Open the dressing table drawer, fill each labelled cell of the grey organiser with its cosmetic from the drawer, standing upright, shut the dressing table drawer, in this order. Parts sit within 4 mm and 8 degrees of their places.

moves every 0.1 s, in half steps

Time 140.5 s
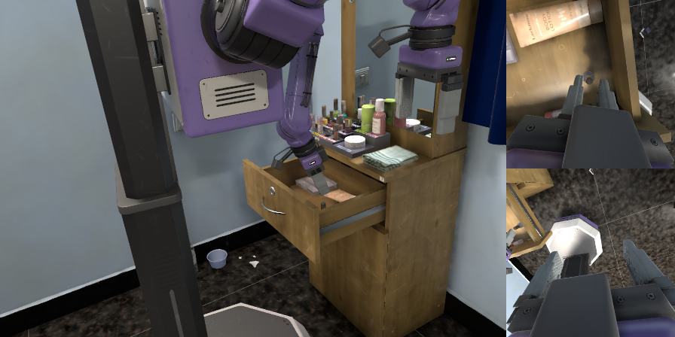C525 R570563421500600500532500405094e547468351 L539637504534594503509500400024e532507529

hold
L500522500
L502544499
L500562500
L502562499
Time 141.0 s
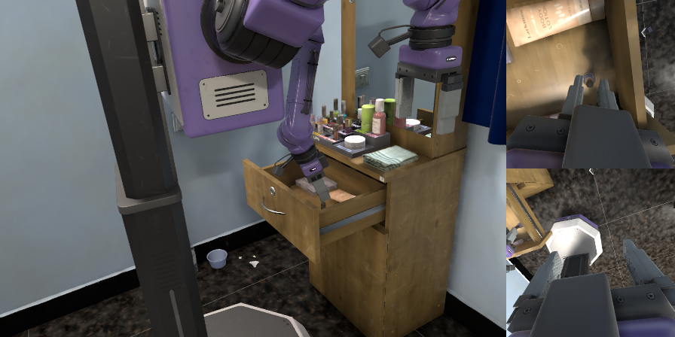C525 R570563421500600500532500405094e547468351 L539643504534594503509500400024e533513529

L500552500
L499540498
L499522498
hold
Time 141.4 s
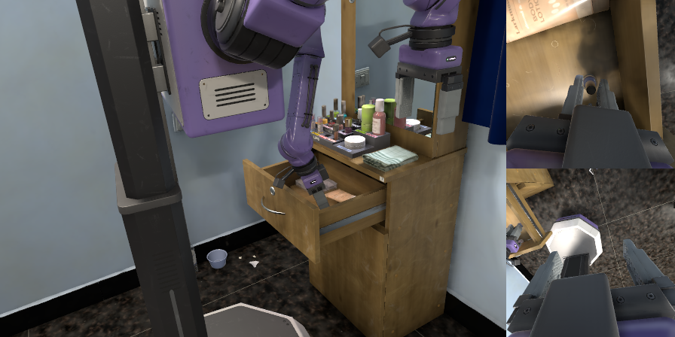C525 R570563421500600500532500405094e547468351 L539651504534594503509500400024e532520528

hold
L500500500499500498476
hold
hold
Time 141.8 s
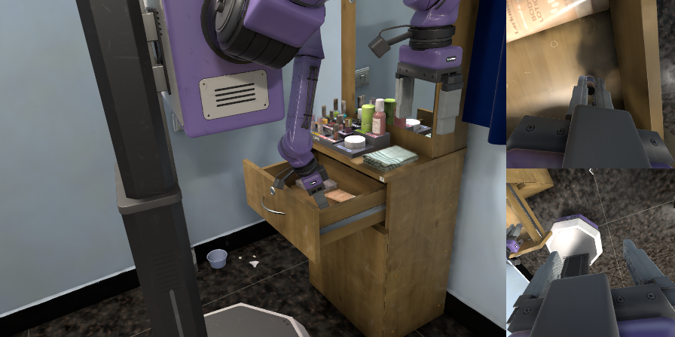C525 R570563421500600500532500405094e547468351 L539651504534594503509500400014e532521528

hold
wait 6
L500476500
L504446502
L511410510500498500500
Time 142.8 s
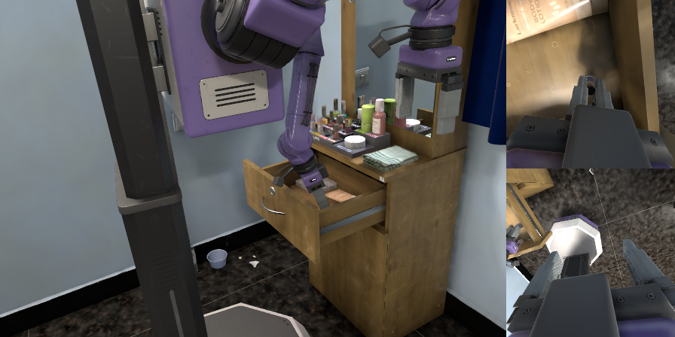C525 R570563421500600500532500405094e547468351 L539647504535594503509500400014e532517529

L516388518500494500500
L525376531500492500500
L533376543500490500500e468366521
L542382556501490502500e456372521
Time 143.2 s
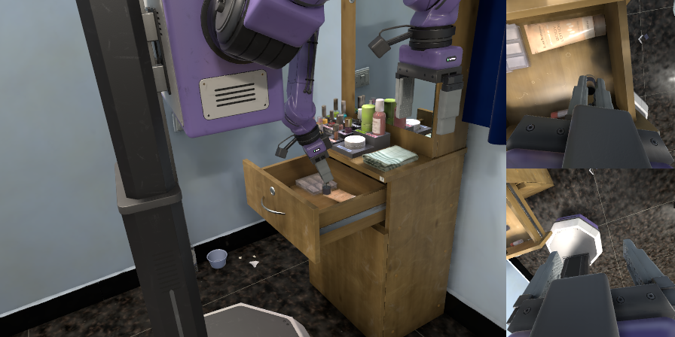C525 R570563421500600500532500405094e547468351 L543627508534594504513500401014e530495531

L547390565501490502500e449380517
L552398576500490500500e445390507
L556406583502490499500e446404497
L557414592502488499500e450418489
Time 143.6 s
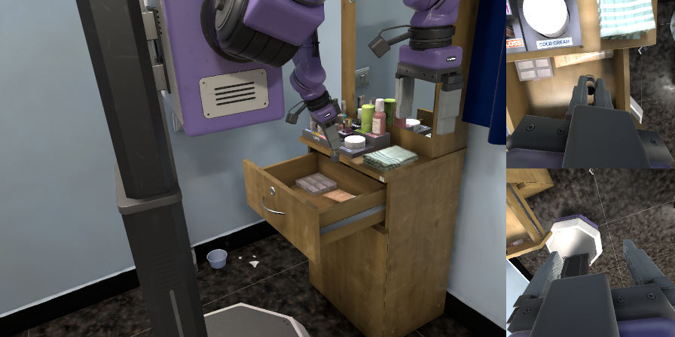C525 R570563421500600500532500405094e547468352 L552608521534594506519500402014e520475534

L559422598502488499500
L557430606500488500500
L558438610500490500500
L555448617500490500500
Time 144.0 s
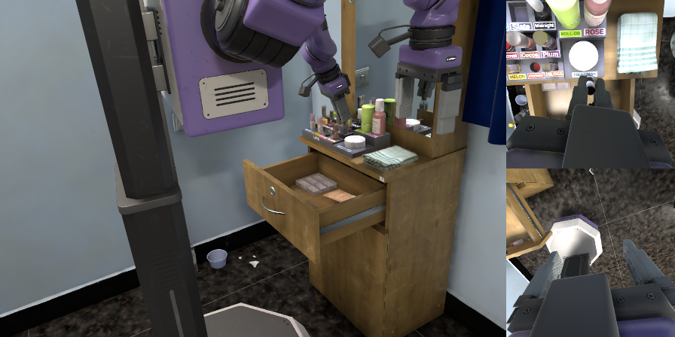C525 R570563421500600500532500405094e547468352 L562595539533594509526500404014e514465531

L554458620
L550472625502494499500
L547486627
L538510621
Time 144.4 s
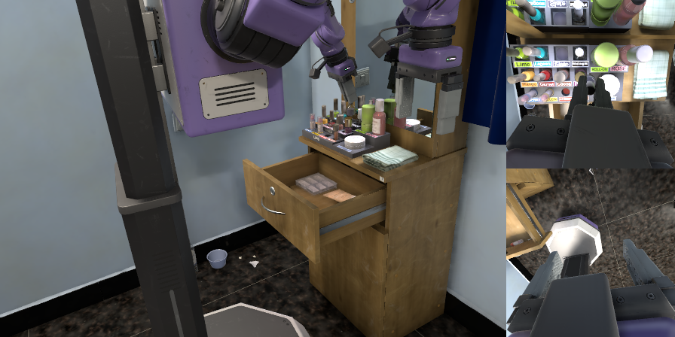C525 R570563421500600500532500405094e547468351 L571589561533594510530500405014e514467533

L530530609
L519548576
L511552546
L504540517
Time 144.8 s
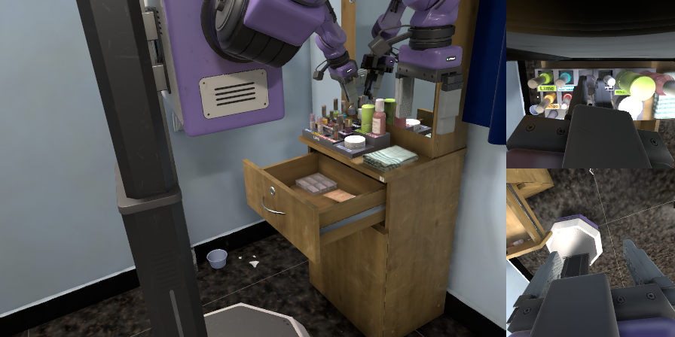C525 R570563422500600500532500405094e547468351 L575596577533594510530500405014e516477542

hold
L500504500500500500500
hold
hold
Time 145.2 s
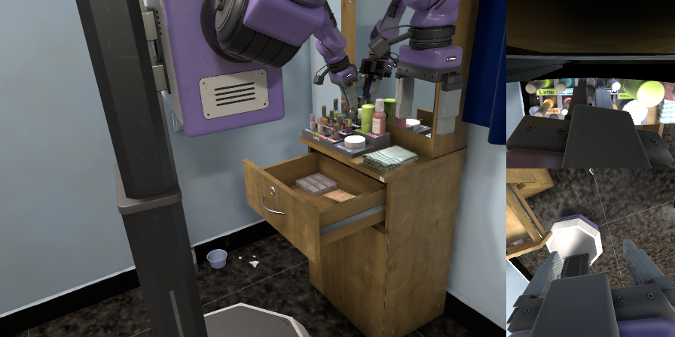C525 R570563421500600500532500405094e547468351 L576598577533594511530500405014e517479543

hold
hold
L499504498
L500508500
L500514500
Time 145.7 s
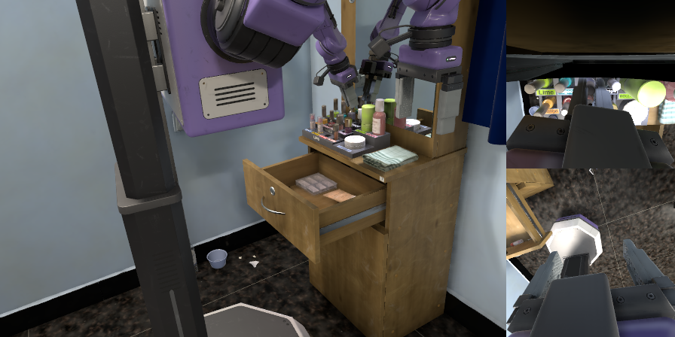C525 R570563421500600500532500405094e547468352 L576599577533594511530500405014e517479543

L500514500
L500514500
L500512500
L500512500
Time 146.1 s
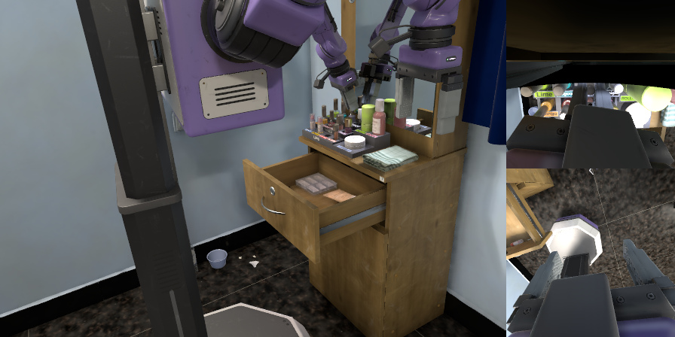C525 R570563421500600500532500405094e547468352 L576602577533594511530500405014e518481544

L499514498
L500514500
L500512500501500502510
hold
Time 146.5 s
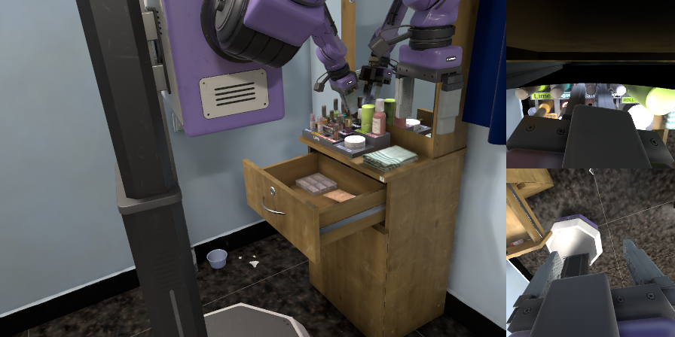C525 R570563421500600500532500405094e547468352 L576604577533594511530500405024e518483545

hold
hold
hold
L498502501
hold
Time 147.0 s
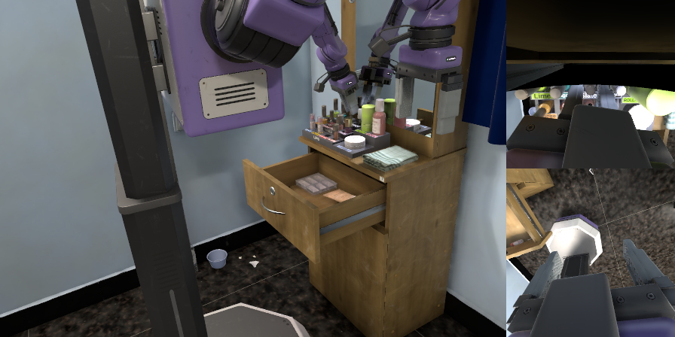C525 R570563421500600500532500405094e547468352 L576605577532594511530501405024e519483544

hold
hold
L495474496
L489450490
L476438478
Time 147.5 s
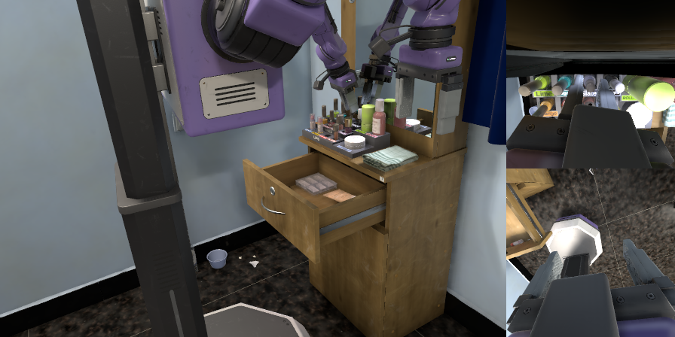C525 R571563421500600500532500405094e547468352 L575601577533594511530501405024e517480544

L458452461500500500540
L436486442498500501540
L420518428496498505540
L410546417493496514521
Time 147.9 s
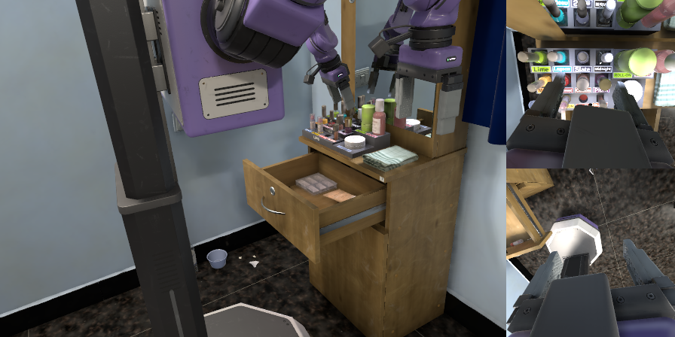C525 R570563421500600500532500405094e547468352 L565597568532594511530500405075e512471543

L409562416489494524500
L411572415487492532500
L414576415485490536500
L417578416485490539500
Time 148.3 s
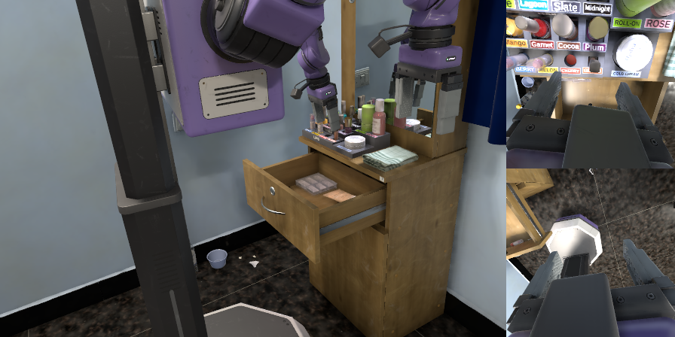C525 R570563421500600500532500405094e547468352 L549608553516599505535499406084e518474537

L417580416482490538500e562560438
L419582416482490538500e559570440
L421582415482490538500e552580445
L424582416483488540500e546588449
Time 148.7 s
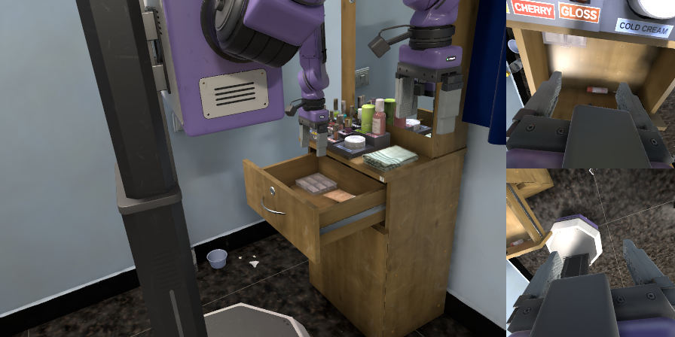C525 R570563421500600500532500405094e547468352 L535623538492600494541498409084e529486526

L425584418485490539500
L429586420484490534500
L435588425487492528500
L446582439491494520500
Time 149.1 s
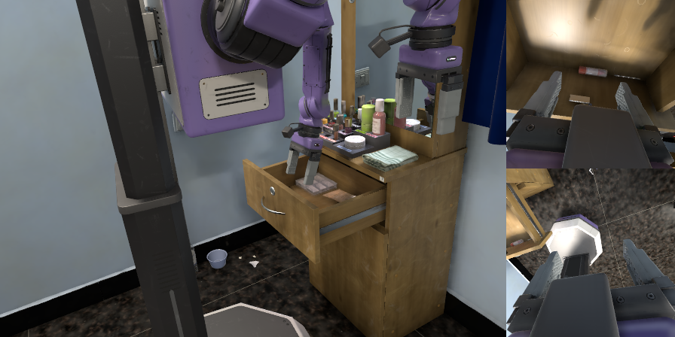C525 R570563421500600500532500405094e547468351 L522638523471594484547499412084e534503520

L461570459
L479544478
L492520491
L499504498
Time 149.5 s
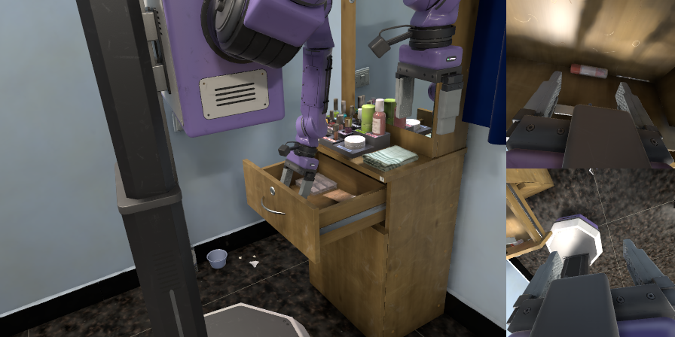C525 R570563421500600500532500405094e547468351 L517648518467593482548500412084e535513518

hold
hold
L492520498
L484540494502498496500
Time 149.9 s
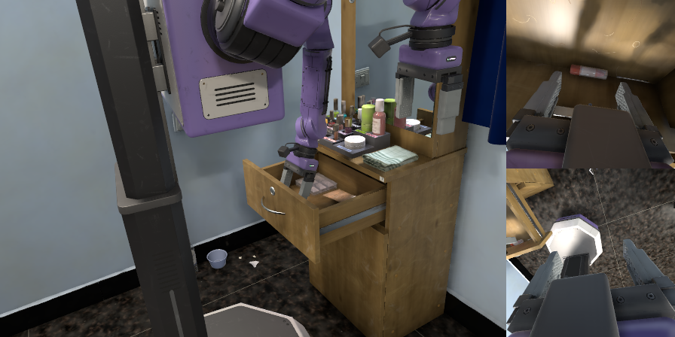C525 R570563421500600500532500405094e547468351 L516650518467593482548500412084e535514518

L477556491
L480554491501498494500
L485548491
L488536493
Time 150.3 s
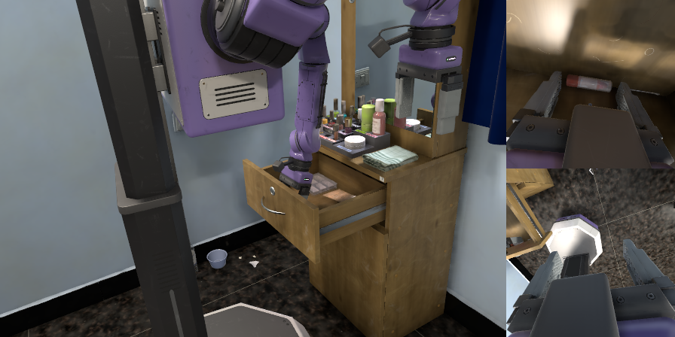C525 R570563421500600500532500405094e547468351 L513659516470594482549499413084e534523521

L492524495
L496514498
hold
hold
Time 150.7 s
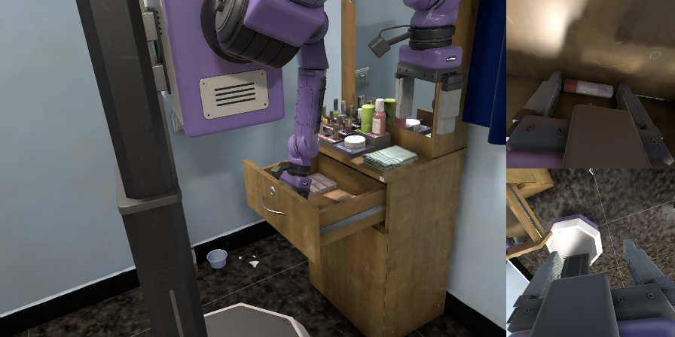C525 R570563421500600500532500405094e547468351 L512662515470594483549499413084e533526521

hold
L500500500500500500460
L500500500500500500460
L500500500500500500460
hold
hold
L500500500500500500460
L500500500500500500460
L500500500500500500460
L500500500500500500460
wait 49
L501498502502500499500
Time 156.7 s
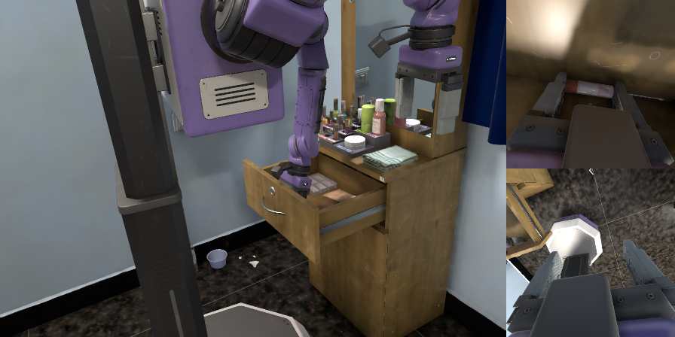C525 R570563421500600500532500405094e547468351 L512662515470594483549499413071e533526521

L505496504503500498500
L512490507504500495500
L523488514505500490500
L534488519509500485500
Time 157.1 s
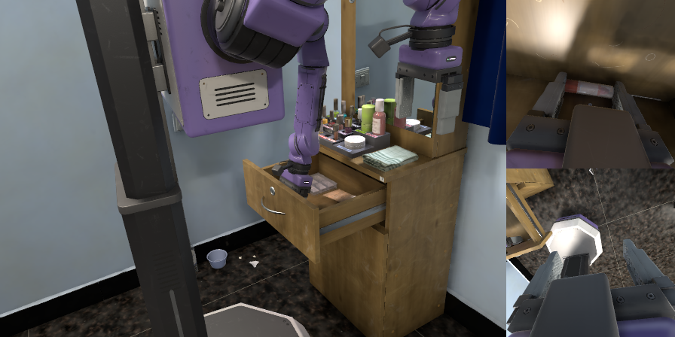C525 R570563421500600500532500405094e547468351 L514660517473595485549500413071e533524522

L541496523511500481500
L541502523511500481500
L534508519509500485500
L525510512505500490500
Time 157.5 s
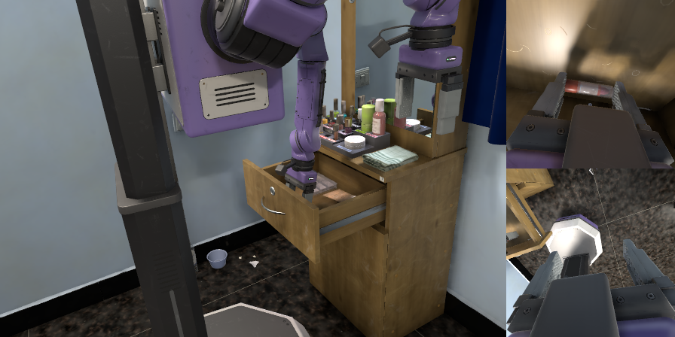C525 R570563421500600500532500405094e547468351 L521660521483598491549500413071e533522526

L512508507503500493500
L505506504501500497514
hold
hold
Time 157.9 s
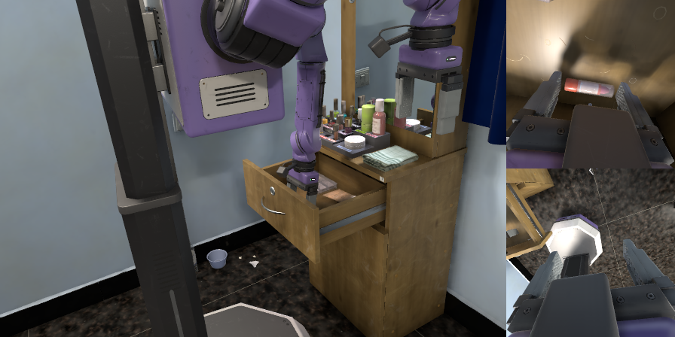C525 R570563421500600500532500405094e547468351 L522661521486599492549500413085e532523527

hold
hold
hold
hold
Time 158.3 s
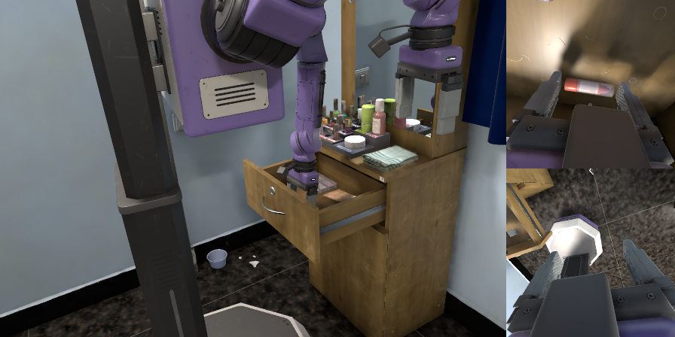C525 R570563421500600500532500405094e547468351 L522661521486599492549500413085e532523527

hold
hold
hold
L500484500502492499500
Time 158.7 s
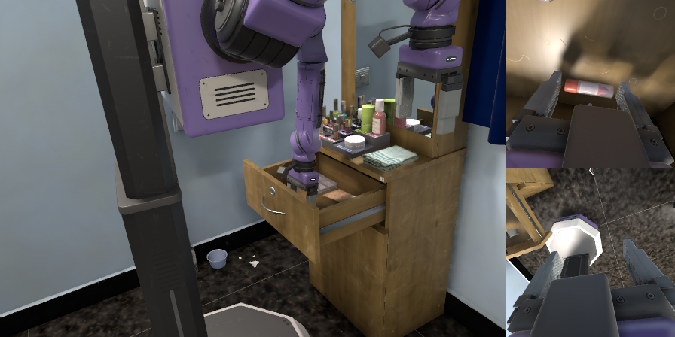C525 R570563421500600500532500405094e547468351 L522661521486599492549500413085e532523527

L500470500503484498500
L500464500508472497500
L502468499508464497500
L502474499511456498500
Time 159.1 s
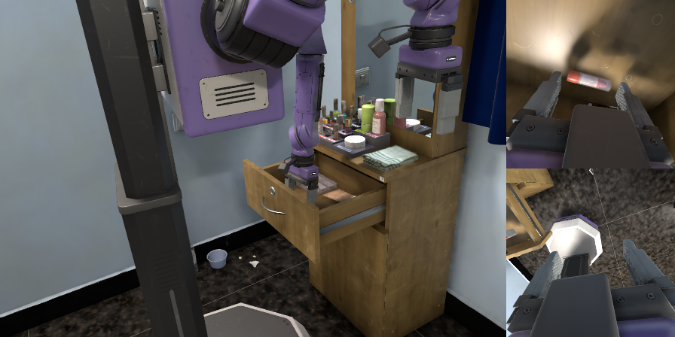C525 R570563421500600500532500405094e547468351 L523656521489599494561502421085e532518529

L500476500511454498500
L499476498511454498500
L499476498509456496460e486480538
L501476497509456496460
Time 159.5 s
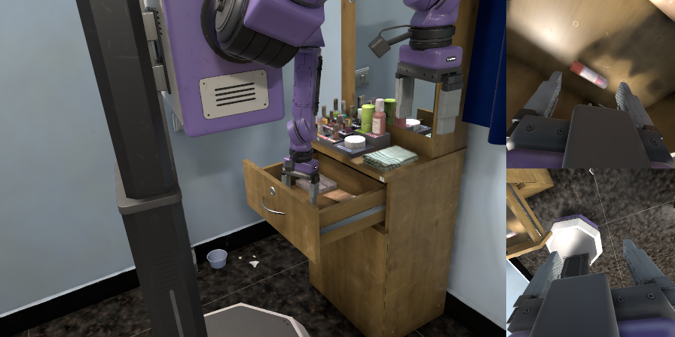C525 R570563421500600500532500405094e547468352 L523652521492600497581505441083e531514533

L499476498511454498460
L498476497511454498475
L499476496511454498500
L499476496509456496500
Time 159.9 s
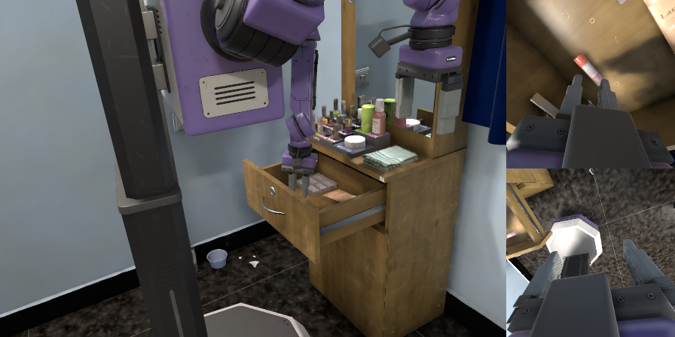C525 R570563421500600500532500405094e547468352 L522647521493600502594507467027e529511538

L499476496509456496500
L498476494509456496500
L499478491511454498500
L501486487511454498500
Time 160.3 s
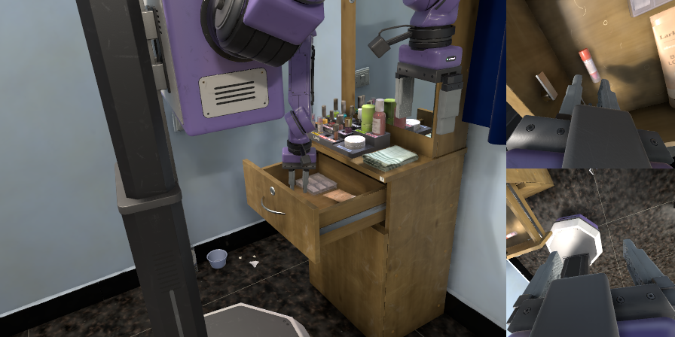C525 R570563421500600500532500405094e547468352 L522643520494600506600506494027e526509543

L502494484511454498500
L503506486511456498500
L503514491511456498500
L506520494509454496500
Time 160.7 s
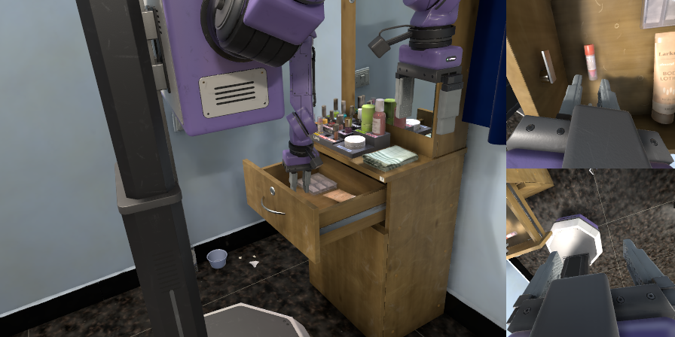C525 R570563421500600500532500405094e547468352 L523643517493599511597504522027e526511544

L504522495509456496500
L503520498509462496500
L502516499508470497500
L500510500504482499500
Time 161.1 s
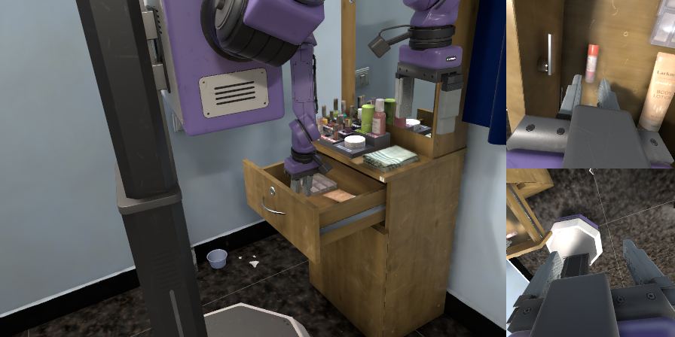C525 R570563421500600500532500405094e547468352 L523647517492599515589500546027e525517544

L500504500502492499500
L500502500
hold
L500500500500500500500
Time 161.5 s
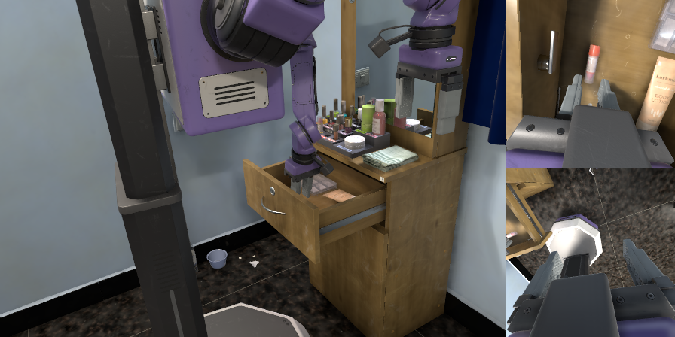C525 R570563421500600500532500405094e547468352 L523648517492598515587500549027e525518544

L500504500
L500522500
L500544500
L500560500
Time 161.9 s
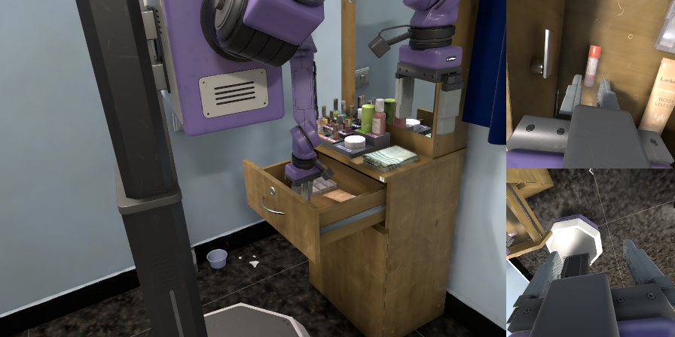C525 R570563421500600500532500405094e547468352 L523652517491598515587500549027e525521544

L500562500
L500552500
L500538500
L502522499
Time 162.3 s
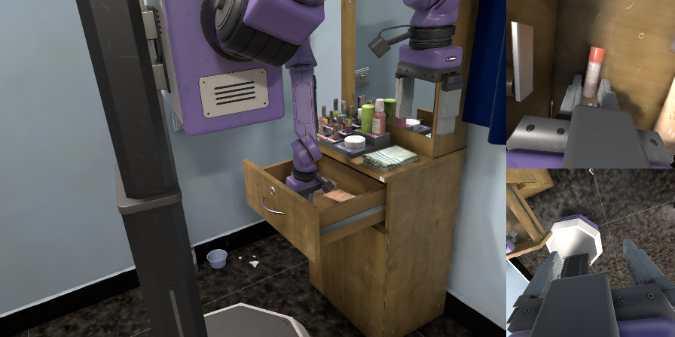C525 R570563421500600500532500405094e547468352 L523661517491598515587500549027e524530541

hold
hold
L500500500500500500473
hold
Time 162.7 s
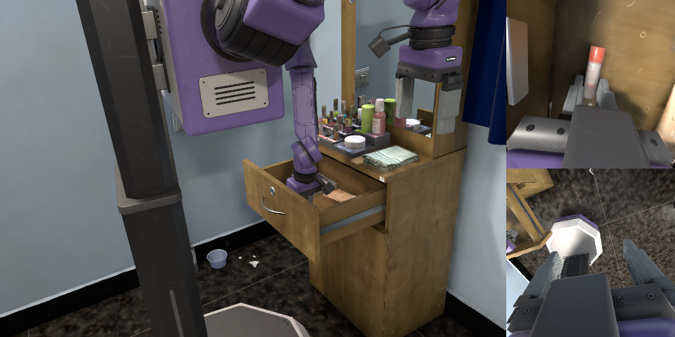C525 R570563421500600500532500405094e547468352 L524662517492598515587500549018e524531541

hold
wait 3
L502478503498496494500
L505454504494492487500
L509434506490484478500
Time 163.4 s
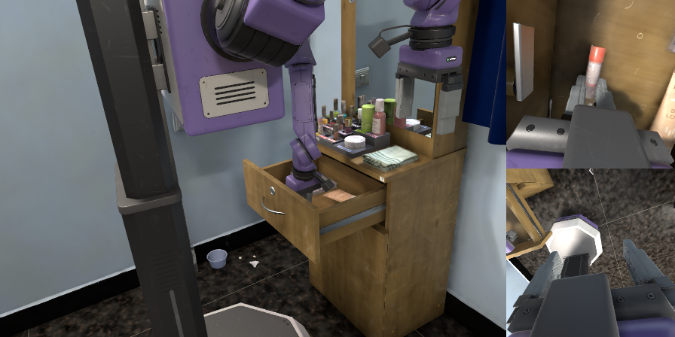C525 R571563421500600500532500405094e547468352 L524659517494599514586498551018e524528543

L511428510489480472500
L516428513488476467500
L521430517486476464500
L523432521485474462500
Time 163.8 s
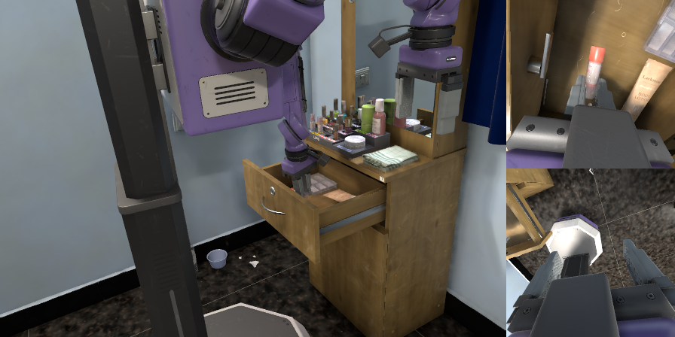C525 R570563421500600500532500405094e547468352 L527646519511599507577486562018e515519557

L522432524485476462500
L526434529485474462500
L525436531486476464500
L527436535486474464500
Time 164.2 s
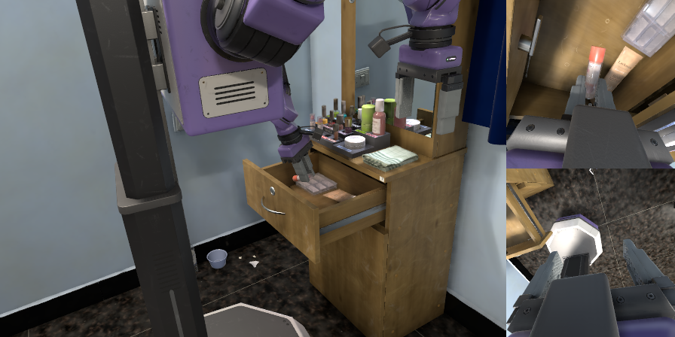C525 R570563421500600500532500405094e547468352 L531634524533594502563477575018e497515571

L527438537486476464500
L529438541485474462500
L530440542485476462500
L529440545485474462500
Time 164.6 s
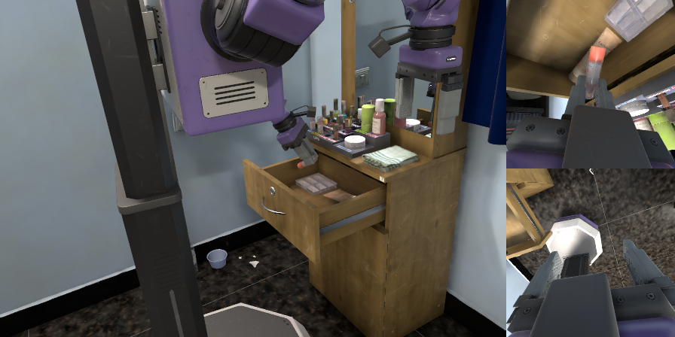C525 R570563421500600500532500405094e547468352 L536623530553585500545472585018e476515578

L529442548488474463500
L529444548488474463500
L530444550488476463500
L528446551485476462500
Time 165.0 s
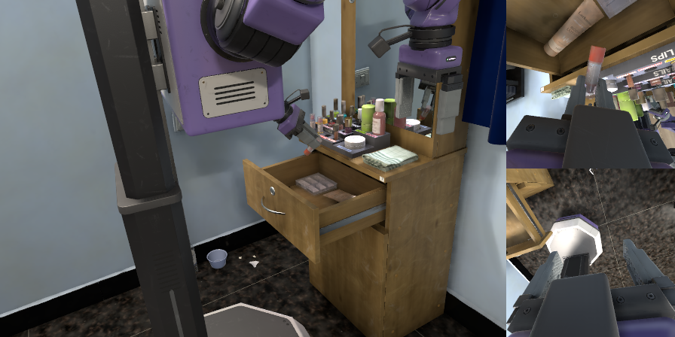C525 R570563421500600500532500405094e547468352 L541613539570571503524472593018e458516579

L528446554485476462500
L529450555485476462500
L530450557486476464500
L531454559486476464500
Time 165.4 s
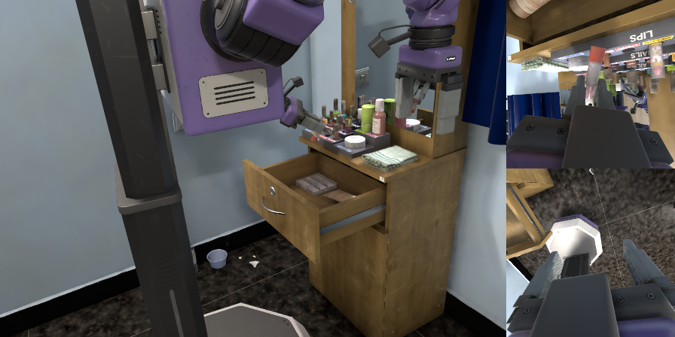C525 R570563421500600500532500405094e547468352 L546604549584554509504477597018e449517577

L529458560486474464500
L530468564486474464500
L528480565486474464500
L525502560486476464500
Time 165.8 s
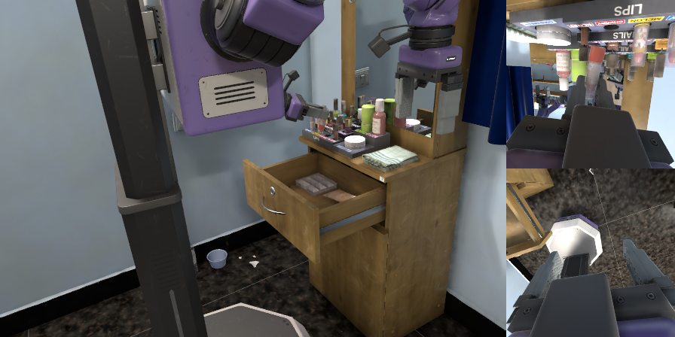C525 R570563421500600500532500405094e547468352 L551598560592536519485487598018e451517578

L519524547487476465500
L511536528489480472500
L505536516490484478500
L502524506
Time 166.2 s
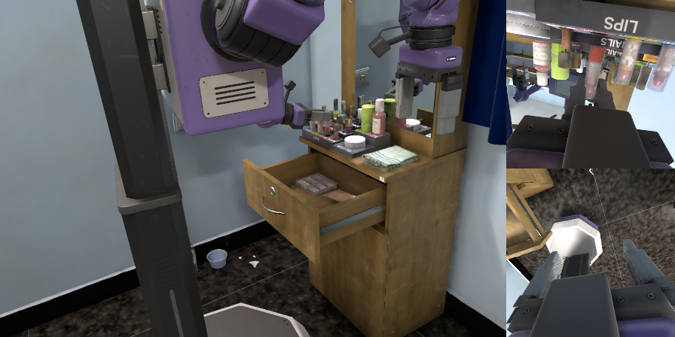C525 R571563421500600500532500405094e547468352 L554603566594520528472498596018e465522578

L498510501498496494500
hold
L499500498
hold
hold
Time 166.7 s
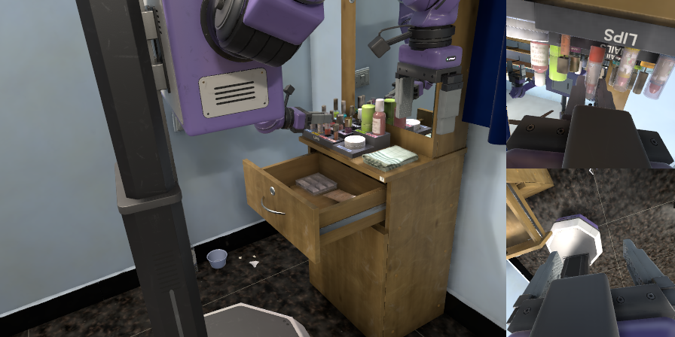C525 R570563421500600500532500405094e547468352 L554604566594517530470500595018e468523578

L500504500
L500508500
L500512500
L500514500
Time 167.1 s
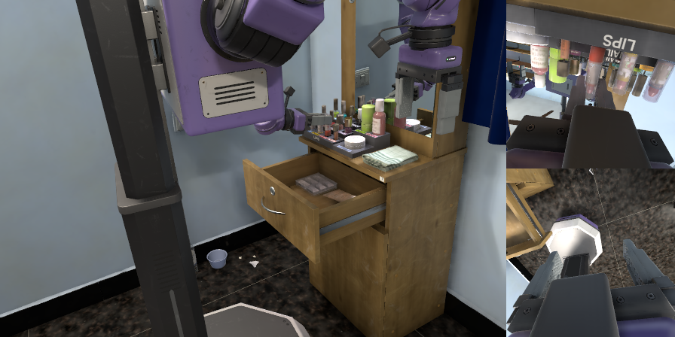C525 R570563421500600500532500405094e547468352 L554605567594517530470500595018e469524578

L500514500
L499514498
L500514500
L500514500
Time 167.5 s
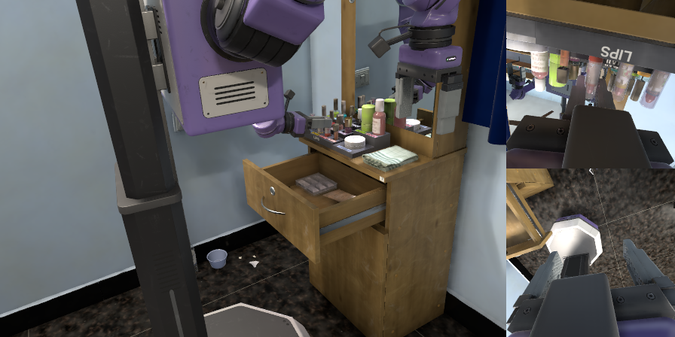C525 R570563421500600500532500405094e547468352 L554608566594517530470500595018e471525577

L500514500500500500511
L499512498
hold
L500502500
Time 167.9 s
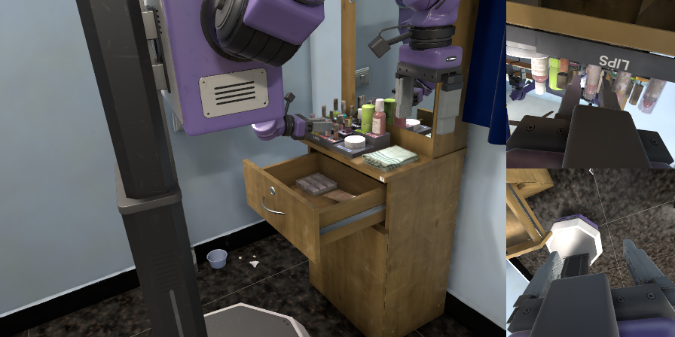C525 R570563421500600500532500405094e547468352 L554610566594517530470500595029e473527577

hold
hold
hold
hold
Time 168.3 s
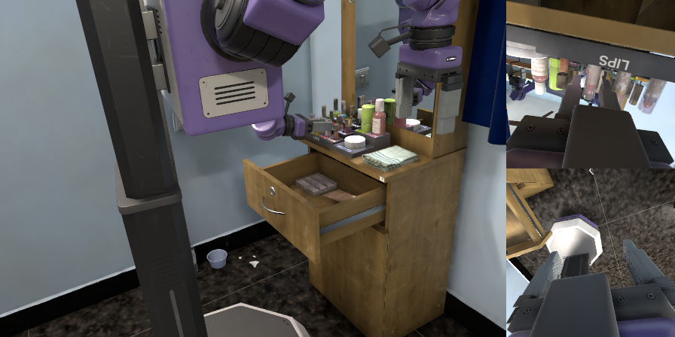C525 R570563421500600500532500405094e547468352 L554610566594517530470500595029e473526577

L497498499
L481486493
L461474485
L430472466
